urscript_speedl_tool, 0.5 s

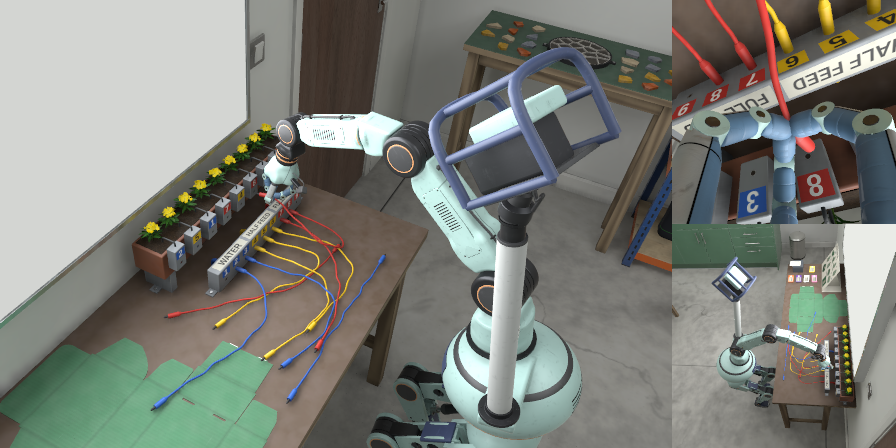R -86 1110 1375, -21 97 8, -96 -19 -18, 0, tips 0 -1 132, 8 8 132, -8 5 131. Base. Camera 1228, 5 65 75, 100 -8 0

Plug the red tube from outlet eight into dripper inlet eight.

speedl(in_tool([-0.007, 0.002, 0.011, -0.16, -0.13, 0.16]), a=5)
rq_move(204)
set_thumb([0.000, 0.000, 0.000])
set_index([0.000, 0.000, 0.000])
set_middle([0.000, 0.000, 0.000])
set_base([0.000, 0.000, 0.000])
